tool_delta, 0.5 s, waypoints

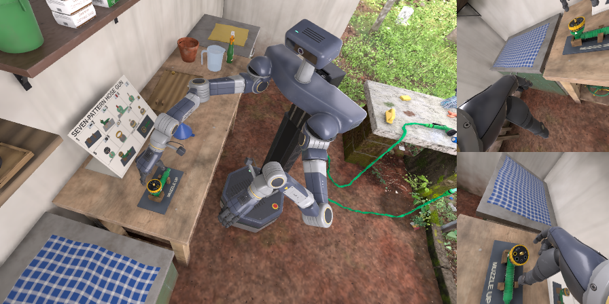R -217 811 454, -1 100 0, -63 0 -78, 57, tips 15 -5 125, 15 92 125, 6 44 75, -10 41 65, -21 40 59. L 112 810 322, 0 100 0, 86 0 50, 96, tips 15 12 123, 21 -106 124, 4 -106 125, -13 -107 122, -28 -104 102. Base. Camera 982, 9 80 59, 99 -11 0

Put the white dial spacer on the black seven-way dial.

R433407496500500490469t501521483i502478483m500500500r500500499l500500500 L501500499500500500500 B500500500
